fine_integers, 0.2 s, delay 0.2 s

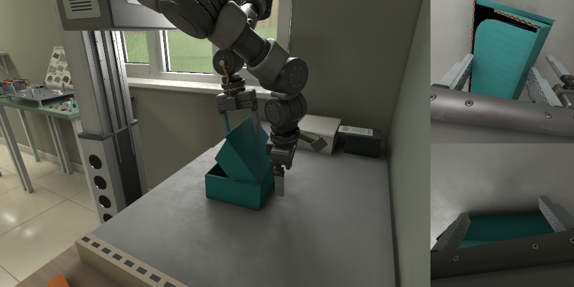R 577 -115 861, 4 21 -98, -6 -97 -22, 110. L 436 -40 953, 20 -2 -98, 98 -8 20, 84. Base. Camera 625 -751 1224, -34 86 -39, 94 35 -3
57680,-11465,86139,-29228,997,-415,10986,43633,-4039,95314,22022,20220,2025,8448,0,0,0

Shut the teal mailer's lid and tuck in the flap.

57776,-11534,85720,-29223,998,-410,10986,44610,-4135,95697,21903,19986,2304,6862,-4,0,1
